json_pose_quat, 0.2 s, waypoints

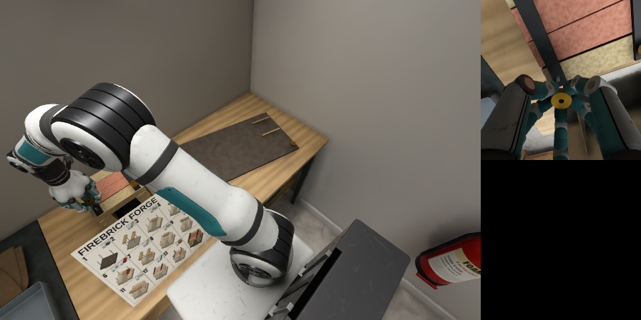R 597 265 226, 0 0 -100, -97 -24 0, 20, tips 0 -18 146, 18 -6 146, 11 15 146, -11 15 145, -17 -6 145. Base. Camera -4 135 900, 43 -43 -79, -70 -71 0
{"arm": {"position": [0.597, 0.265, 0.226], "rotation": [0.002, 0.788, -0.616, 0.000], "gripper": 0.020, "thumb": [0.000, -0.018, 0.146], "index": [0.018, -0.006, 0.146], "middle": [0.011, 0.015, 0.146], "ring": [-0.011, 0.015, 0.145], "little": [-0.017, -0.006, 0.145]}, "base": [0.000, 0.000, 0.000]}

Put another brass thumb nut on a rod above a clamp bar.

{"arm": {"position": [0.597, 0.266, 0.226], "rotation": [0.003, 0.788, -0.616, 0.000], "gripper": 0.006, "thumb": [0.000, -0.009, 0.141], "index": [0.005, 0.002, 0.138], "middle": [0.001, 0.001, 0.137], "ring": [0.000, 0.004, 0.137], "little": [-0.006, -0.003, 0.139]}, "base": [0.000, 0.001, 0.000]}
